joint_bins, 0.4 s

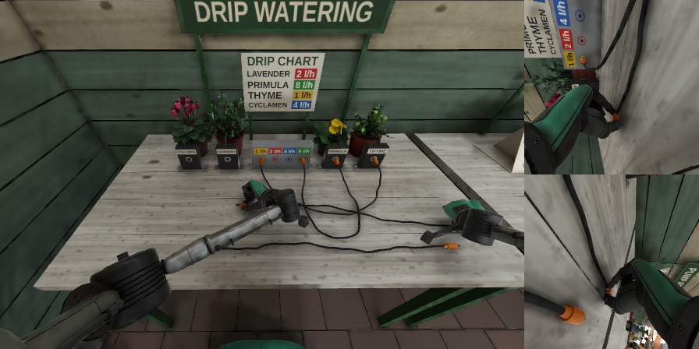R joints 30 82 -61 93 8 -49 48, 431 -616 12, -7 -71 -71, 100 -9 -1, 4, tips 15 34 123, 16 62 124, 7 44 68, -10 41 60, -21 40 55. L joints 42 4 -66 76 -19 -96 34, 517 52 13, 8 71 -70, -99 12 0, 3, tips 15 -33 125, 16 -58 126, 6 -44 74, -10 -40 66, -21 -40 59. Torso joints 318. Base. Head 0 40. Camera 109 -1 539, 72 0 -69, -1 -100 0

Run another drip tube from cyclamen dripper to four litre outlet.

129 132 129 133 131 125 126 3 128 130 128 128 126 128 128 128 128 128 128 128 128 128 128 128 129 129 133 128 125 126 0 128 128 128 128 127 128 128 128 125 128 128 125 128 128 126 128 128 128 128 128 128
